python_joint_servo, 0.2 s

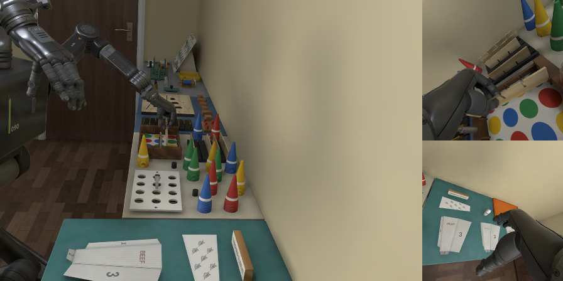R joints 144 63 -83 104 -85 108 -131, 400 -320 435, 0 0 -100, 99 -15 0, 96, tips 15 -12 123, 21 106 124, 4 106 125, -13 107 122, -28 104 102. L joints 21 110 -35 119 55 -38 65, 415 500 89, 5 6 -100, -94 -33 -7, 0, tips 15 -40 124, 25 -53 125, 6 -54 125, -10 -43 56, -22 -42 51. Torso joints 212. Base. Camera 819 -1018 680, -12 92 -38, 98 17 10
right.servo_j([2.508, 1.092, -1.443, 1.816, -1.489, 1.883, -2.290])
right.gripper.move(0.096)
right.move_thumb(0.015, -0.012, 0.123)
right.move_index(0.021, 0.106, 0.124)
right.move_middle(0.004, 0.106, 0.125)
right.move_ring(-0.013, 0.107, 0.122)
right.move_little(-0.028, 0.104, 0.102)
left.servo_j([0.364, 1.920, -0.609, 2.073, 0.967, -0.667, 1.143])
left.gripper.move(0.000)
left.move_thumb(0.015, -0.040, 0.124)
left.move_index(0.025, -0.053, 0.125)
left.move_middle(0.006, -0.054, 0.125)
left.move_ring(-0.010, -0.043, 0.056)
left.move_little(-0.022, -0.042, 0.051)
torso.move(0.212)
base.move(0.000, 0.000, 0.000)

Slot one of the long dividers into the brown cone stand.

left.servo_j([0.364, 1.886, -0.638, 2.062, 0.918, -0.656, 1.167])
left.gripper.move(0.001)
left.move_thumb(0.017, -0.061, 0.116)
left.move_index(0.022, -0.043, 0.121)
left.move_middle(0.005, -0.044, 0.120)
